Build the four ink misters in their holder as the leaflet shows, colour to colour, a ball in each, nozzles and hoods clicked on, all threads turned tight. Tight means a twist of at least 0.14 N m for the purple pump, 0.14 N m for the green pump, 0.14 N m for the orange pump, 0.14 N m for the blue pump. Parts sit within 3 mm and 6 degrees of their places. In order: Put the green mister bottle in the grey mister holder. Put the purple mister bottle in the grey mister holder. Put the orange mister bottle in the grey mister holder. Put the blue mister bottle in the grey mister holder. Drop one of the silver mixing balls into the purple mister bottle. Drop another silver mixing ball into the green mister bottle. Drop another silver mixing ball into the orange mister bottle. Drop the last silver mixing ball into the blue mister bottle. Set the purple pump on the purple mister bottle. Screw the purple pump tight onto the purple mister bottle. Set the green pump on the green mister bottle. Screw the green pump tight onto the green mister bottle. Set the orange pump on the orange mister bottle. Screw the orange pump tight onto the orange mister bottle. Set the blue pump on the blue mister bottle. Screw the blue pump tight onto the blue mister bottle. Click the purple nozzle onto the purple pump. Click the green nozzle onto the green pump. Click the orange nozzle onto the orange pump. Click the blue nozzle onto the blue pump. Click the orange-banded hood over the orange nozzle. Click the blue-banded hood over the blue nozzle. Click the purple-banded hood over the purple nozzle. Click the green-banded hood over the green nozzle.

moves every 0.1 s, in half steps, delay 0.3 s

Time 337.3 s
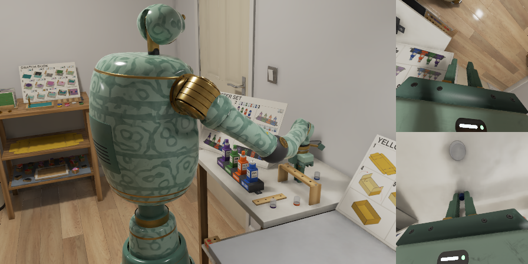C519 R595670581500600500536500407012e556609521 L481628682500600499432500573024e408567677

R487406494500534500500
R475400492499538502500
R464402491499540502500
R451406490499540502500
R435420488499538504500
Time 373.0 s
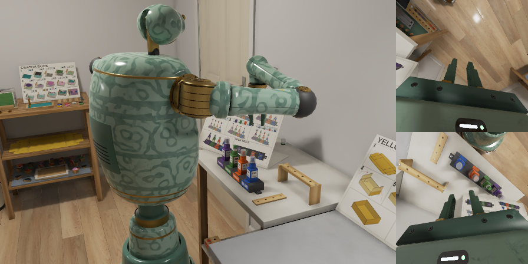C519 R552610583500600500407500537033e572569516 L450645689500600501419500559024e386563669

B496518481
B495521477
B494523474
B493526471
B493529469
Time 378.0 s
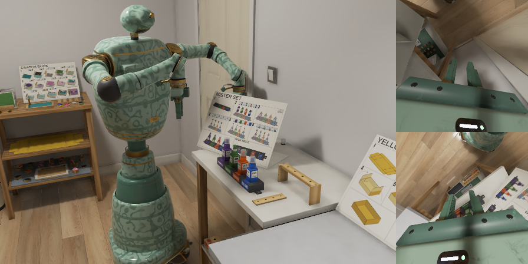C519 R476610616500600500512500599033e416569579 L552645742500600500536500593024e517563799

R498456501e489378505 L498460501e498462501
R498462501e493400510 L498464501e500466500
R502476499e498424511 L499476498
Re500456507
L500500500
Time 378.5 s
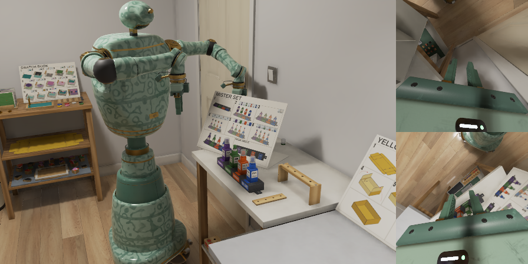C519 R476602617500600500512500599033e414543580 L552637742500600500536500593024e516555799

hold
hold
hold
L511504485498500497518
L524508465497500492500
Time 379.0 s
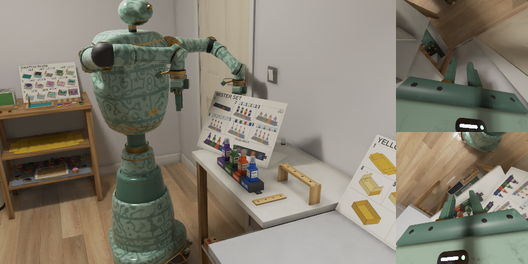C519 R476601616500600500512500599033e414538580 L552636742500600500536500593024e516555799

L534512441496498488500
L538512423495498484500
L537510409494498482500
L537506401493498480500
L536502400493496480500
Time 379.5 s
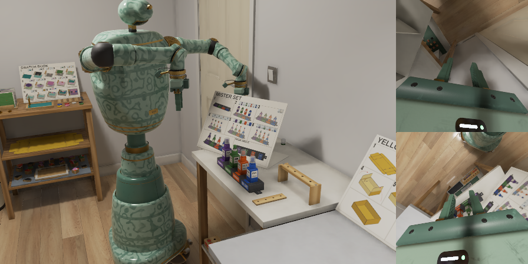C519 R476601616500600500512500599033e414538580 L557638733507600498535500594042e522559792

L539500400493496480500
L544500404493498480500
L552498408492498479500e527520428
L565498416492498479500
L576502428493498480500
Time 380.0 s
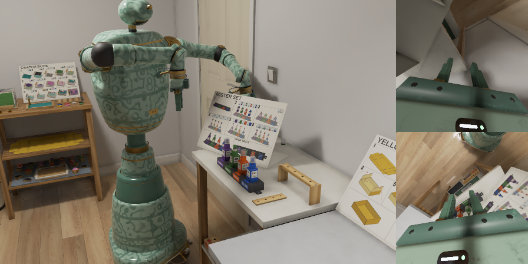C519 R476601616500600500512500599033e414538580 L567640707523597493532499595042e531568774

L588508444493498480500
L592516460494498477500
L592530477494498477500
L586544489495498479500
L566552499494498482500
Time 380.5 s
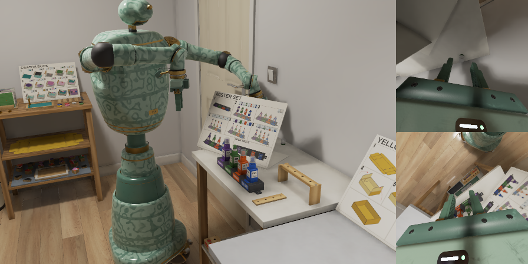C519 R476601616500600500512500599033e414538580 L587641687540591487530500595042e535573756

L540552503495498484500
L521538505496500488500
L508524504497500492500
L501510502
hold
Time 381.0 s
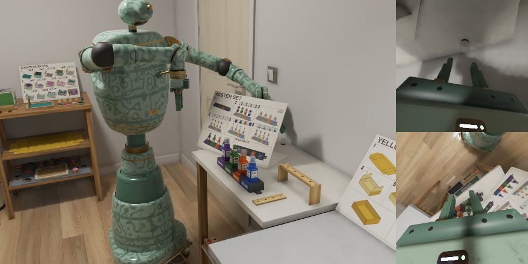C519 R476601616500600500512500599033e414538580 L604654684553583484529500596042e533582746

hold
hold
hold
L497512500
L495526496
L495528496
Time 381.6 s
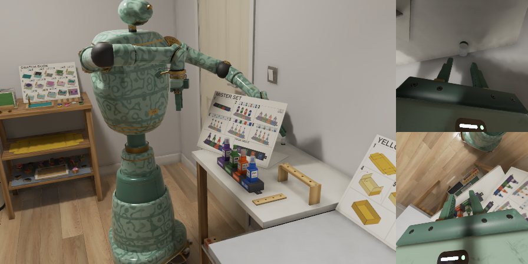C519 R476601616500600500512500599033e414538580 L605656685555582483529500596042e533582746

L497524500
L498524501502500499500
L498524501
L499518498
L500510500
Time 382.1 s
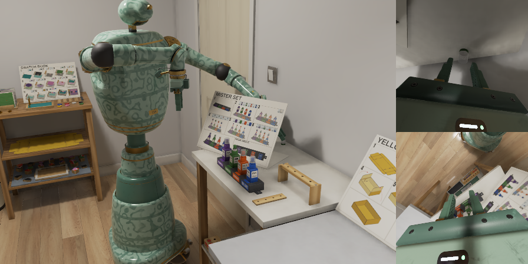C519 R476601616500600500512500599033e414538580 L604662684555582484529500596042e531586743

L498504501
hold
hold
hold
L500500500500500500460
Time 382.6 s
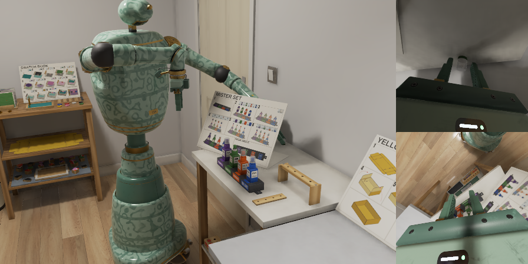C519 R476601616500600500512500599033e414538580 L604666684555582484529500596042e530588741

L500500500500500500460
L500498500500500500470
hold
L500492500e504490502
L498482501
L499458498500502500500
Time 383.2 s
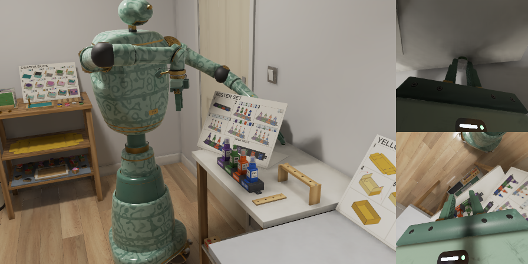C519 R476601616500600500512500599033e414538580 L604666684555582484529499596021e530588741

L496430498498508501500
L493406493498514501500
L491392491500518500500
L489388485501518502500e514444539
L484386482501518502500e512444531
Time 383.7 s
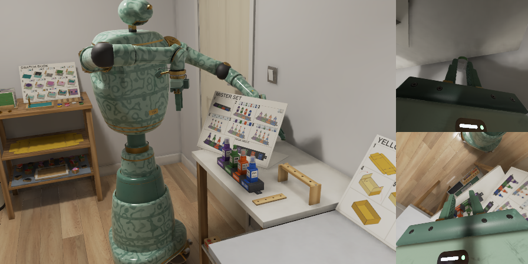C519 R476601616500600500512500599033e414538580 L603655684555582482532500595021e533580749

L480388475500518500500
L474392467498518501500
L467396462500516503500
L462402454501516502500
L456406446500518500500
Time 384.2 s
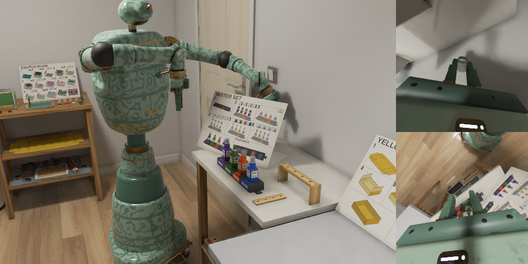C519 R476601616500600500512500599033e414538580 L599626679551582473547500588021e536567757

L450412438500518500500
L443424432500518500500
L438438424501520502500e508468457
L431456419501520502500e506474451
L429474416498520501500
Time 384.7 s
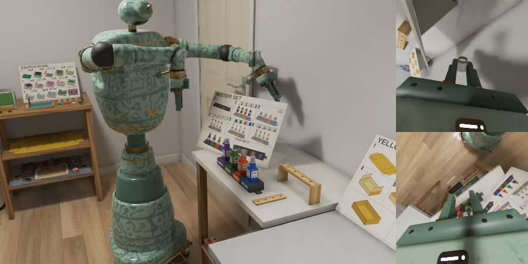C519 R476601616500600500512500599033e414538580 L588601666546582465560500580021e538559752

L425494414498520501500
L425516416500520500500
L427534420500520500500
L431546422498518501500
L434556427497518500500
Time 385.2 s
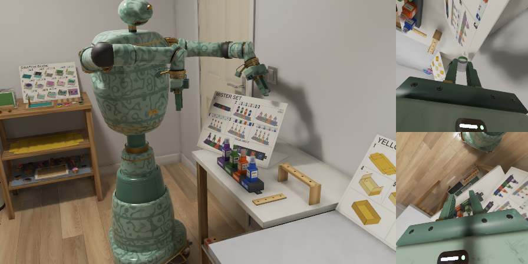C519 R476601616500600500512500599033e414538580 L567595642538582457575500566021e539557737

L436564428499518498500
L439570433499518498500
L441576436500518500500
L445578441500518500500
L450578445499518498500
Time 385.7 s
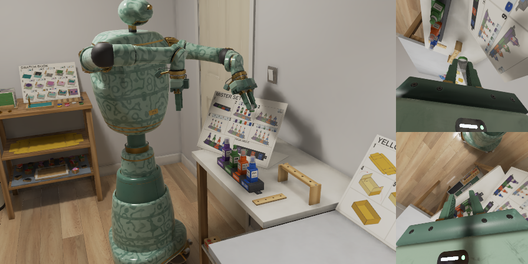C519 R476601616500600500512500599033e414538580 L551608624531582452584500554021e534566721

L456572453499518498500e471534460
L465558466497514500500
L476538478498510501500
L488522487
L496510495500502500500
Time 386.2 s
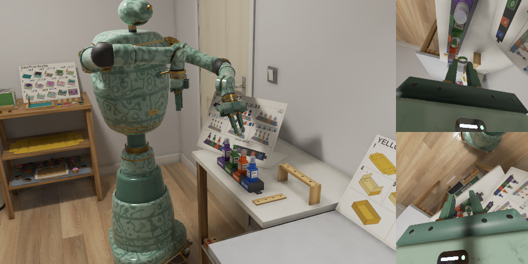C519 R476601616500600500512500599033e414538580 L536629608522582447592500538021e527576709

hold
hold
hold
hold
hold
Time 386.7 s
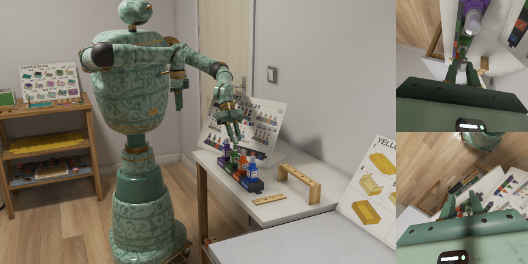C519 R476601616500600500512500599033e414538580 L535633606520582447593500536021e525578708

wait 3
L494516499500500497500
L492532499
L493528500
L500520503
L500510497
L500502500
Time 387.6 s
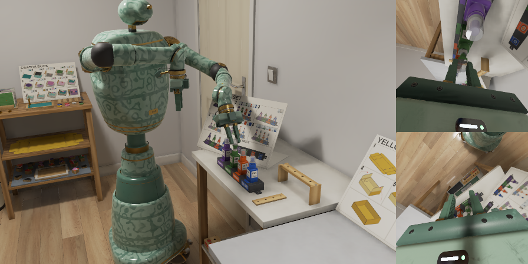C519 R476601616500600500512500599033e414538580 L533637607521582447593499536021e524580707

L498500501
L498502501
L498508501
L500514503
L501520502
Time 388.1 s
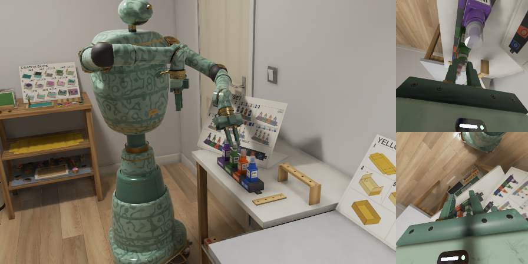C519 R476601616500600500512500599033e414538580 L534639606521582447593499536021e523581707

L501524502
L499514498
hold
L501506502
L501500502
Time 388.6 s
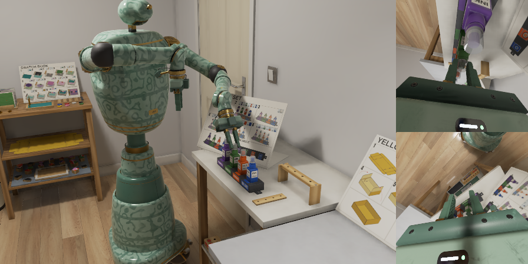C519 R476601616500600500512500599033e414538580 L533640606521582446593499536021e523582707

hold
hold
hold
L500500500500500500523
hold
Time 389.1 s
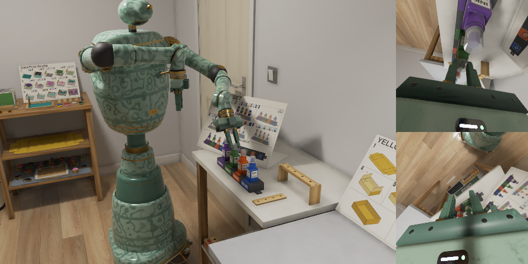C519 R476601616500600500512500599033e414538580 L534640606521582447593499536021e523582707

hold
L498498501
L498492501
L500482500
L500470500
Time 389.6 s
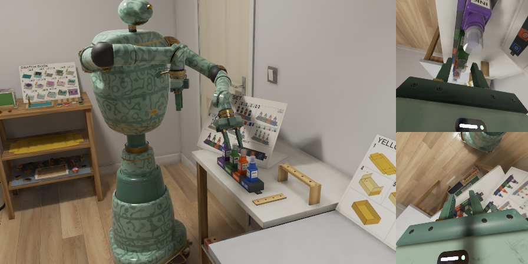C519 R476601616500600500512500599033e414538580 L534641606521582447593500536044e523582707

L500462500
L493462507506512501500
L481474519513536501500
L473484534517552500500
L466486549520558498500
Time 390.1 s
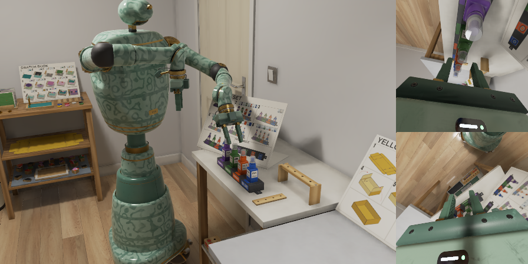C519 R476601616500600500512500599033e414538580 L533633607519583447594499533044e525578708

L459488559522558496500e521476529
L454492566521560495500e520476530
L453498571520560493500
L454504570517560490500
L454512570516560488500
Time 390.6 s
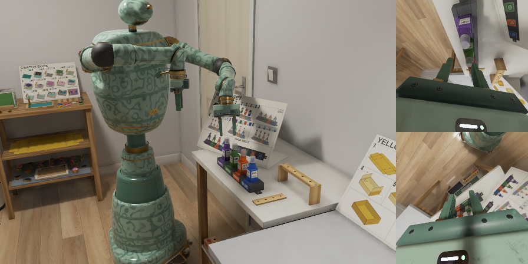C519 R476601616500600500512500599033e414538580 L523630622496592460597494477044e530573715

L455516567515560487500
L457520566514560485500
L458524568513560483500
L458526568510560483500
L461524568509560481500
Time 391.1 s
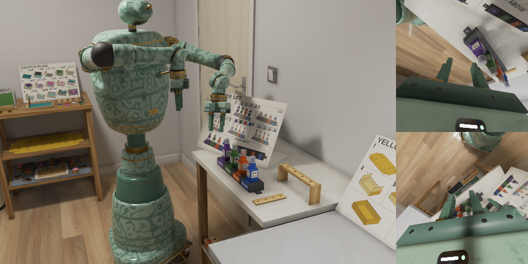C519 R476601616500600500512500599033e414538580 L513633638491596475574489433044e533572722

L461524568505558479500
L461524568502558479500
L459526567500558480500
L460528564498558480500
L459530559496558481500
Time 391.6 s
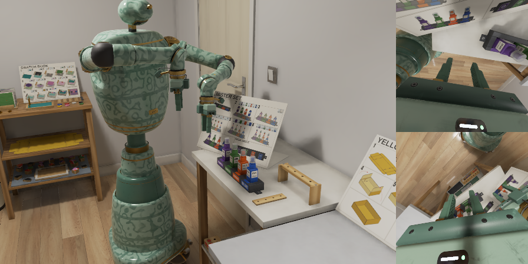C519 R476601616500600500512500599033e414538580 L502640658499599483520483403044e534574730

L459534557494558482500
L459538552492560486500
L458540548491560487500
L460544547486558488500
L462546547481556484500
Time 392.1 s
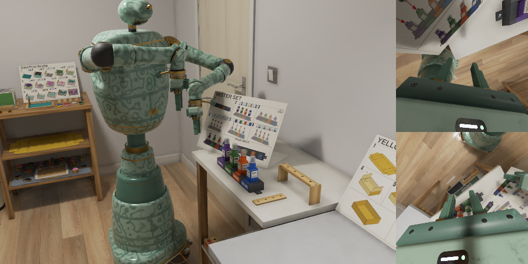C519 R476601616500600500512500599033e414538580 L492648672504597477469479407044e533580741

L474540549471544481500
L489530550459530478500
L505512548451510476500
L520494545446492477500
L534476540446478477500
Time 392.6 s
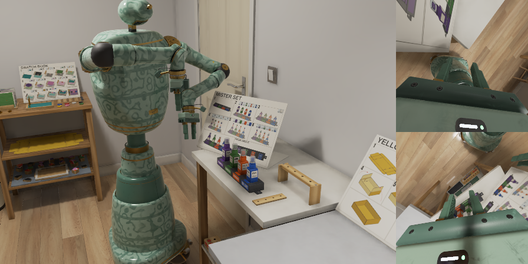C519 R476601616500600500512500599033e414538580 L485658684505589454429471436044e528587760

L543462535449470478500e459494577
L547448535452466478500e468492558
L552436534456464477500e473492544
L550434531462468478500
L542444524471474484500
